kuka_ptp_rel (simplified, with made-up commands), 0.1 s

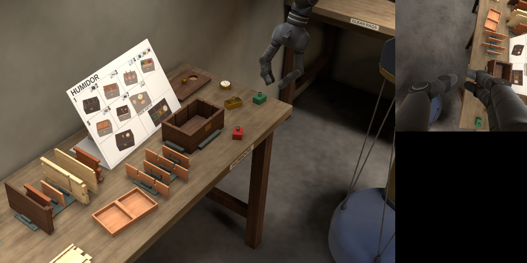R joints 115 37 -94 119 -84 3 -125, 730 -117 326, 35 5 -94, 44 -89 11, 16, tips 0 -20 177, 15 18 178, -15 18 178. Torso joints 693. Base. Camera 1656 875 1175, -43 -66 -62, -84 54 0

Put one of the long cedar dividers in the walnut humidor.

GRIP(16.3)
SET_base({forward 11.5, left 21.5, turn_left -2.00})
